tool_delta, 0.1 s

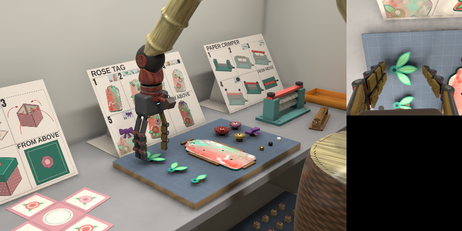R -67 524 1146, 0 100 0, 71 0 71, 80. Camera 582, 0 34 94, 100 1 0

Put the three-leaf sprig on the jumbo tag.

R499501509
